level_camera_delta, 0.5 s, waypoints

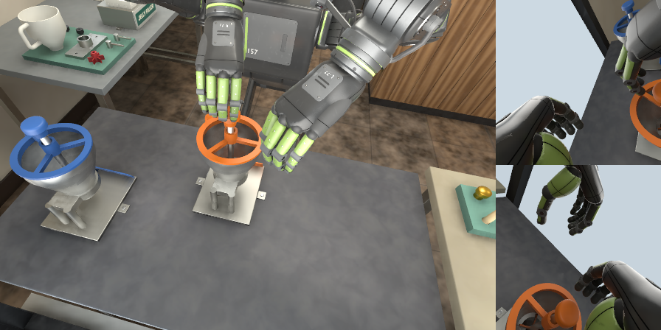R -15 335 410, 0 100 -3, -2 -3 -100, 61, tips 15 9 124, 21 85 125, 4 85 125, -13 80 121, -29 84 109. L 80 318 291, -2 100 2, 84 0 55, 50, tips 15 -14 124, 21 -79 126, 4 -80 125, -13 -80 122, -27 -82 110. Base. Camera 632, 4 79 61, 100 -5 0

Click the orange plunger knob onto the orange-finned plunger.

R501445562500500500499t500500500i500499500m500500500r500505500l501503500 L500500501500500500499t500500500i500500500m500500500r500500500l500501500 B500500500
